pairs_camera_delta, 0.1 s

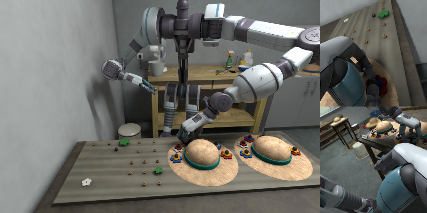R -83 -126 1097, 58 34 74, 65 35 -67, 119, tips 21 -14 152, 30 130 154, 6 130 155. L 139 174 836, -8 86 51, 92 -13 37, 5, tips 25 -39 133, 29 -73 135, 9 -56 79. Base. Camera 541, -1 -91 -41

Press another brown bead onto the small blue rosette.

R: position x=+0 y=+0 z=+0 thumb thumb_x=+0 thumb_y=+0 thumb_z=+0 | L: position x=+0 y=+0 z=+0 grip=+9 thumb thumb_x=+0 thumb_y=+8 thumb_z=+1 index index_x=-1 index_y=-9 index_z=-1 middle middle_x=+0 middle_y=+1 middle_z=+4 | base forward=+0 left=+0 turn_left=+0.0
